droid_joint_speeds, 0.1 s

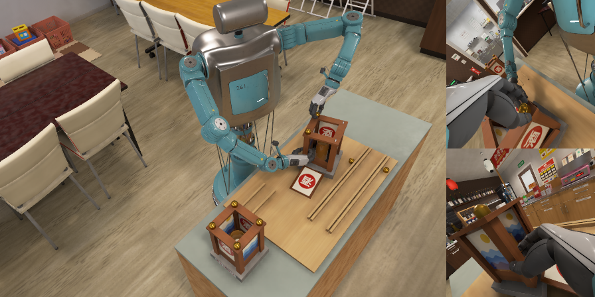R joints 73 8 -120 59 29 35 121, 433 120 932, -56 75 -34, 80 60 -1, 18, tips 16 29 124, 20 62 125, 4 63 125. L joints 115 75 -120 128 105 -45 -29, 356 223 1056, 0 0 -100, -30 95 0, 20, tips 15 -30 124, 24 -64 125, 6 -65 125. Torso joints 384. Base. Camera 1279 -565 2101, -65 22 -73, 42 90 -10

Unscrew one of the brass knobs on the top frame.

[-0.02, 0.01, 0.01, 0.02, 0.00, -0.02, -0.03, 0.97, 0.000, 0.000, 0.000, 0.000, 0.000, 0.000, 0.000, 0.000, 0.000, -0.41, -0.53, 0.38, -0.75, 1.12, -0.95, -2.26, 0.77, 0.000, 0.010, 0.001, 0.002, -0.018, 0.003, -0.002, -0.013, 0.001, 0.008, 0.000, 0.000, 0.00]
